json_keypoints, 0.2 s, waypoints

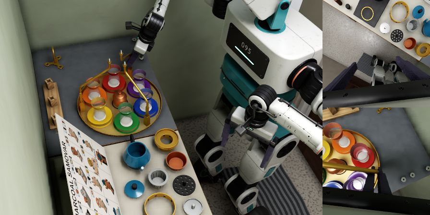R 347 -441 95, 28 -27 -92, -69 -72 0, 9. L 300 241 258, 0 0 -100, 43 -90 0, 128. Base. Camera 957 722 1352, -36 -53 -76, -86 51 5
{"right": {"points": [312.9, -408.6, 205.3, 356.9, -430.4, 94.8, 336.5, -451.6, 94.8]}, "left": {"points": [299.8, 240.3, 378.4, 331.9, 173.8, 258.3, 267.7, 307.2, 258.5]}, "base": [0.0, 0.0, 0.000]}

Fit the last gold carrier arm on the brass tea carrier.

{"right": {"points": [312.8, -409.0, 204.4, 362.1, -425.2, 93.9, 331.3, -457.2, 93.8]}, "left": {"points": [299.9, 240.2, 378.5, 332.0, 173.7, 258.4, 267.8, 307.1, 258.6]}, "base": [0.0, 0.1, 0.000]}
